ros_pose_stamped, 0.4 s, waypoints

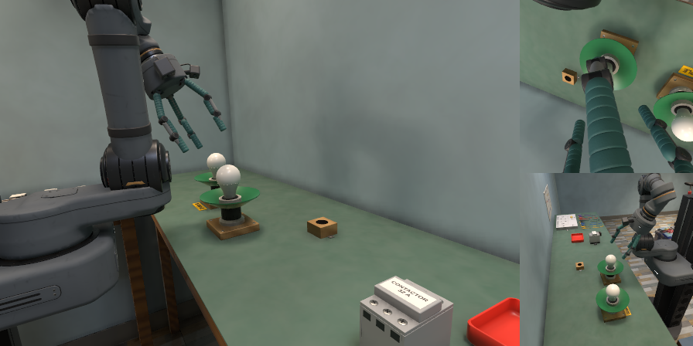R 370 90 220, 38 -31 -87, -74 47 -48, 99. Camera 173 -582 281, 45 87 -21, 88 -47 -6
pose: {position: {x: 0.3702, y: 0.0898, z: 0.2198}, orientation: {x: -0.460, y: 0.852, z: -0.231, w: 0.096}}
gripper: {position: 0.0995}

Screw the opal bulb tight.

pose: {position: {x: 0.3579, y: 0.1007, z: 0.2338}, orientation: {x: -0.474, y: 0.821, z: -0.298, w: 0.109}}
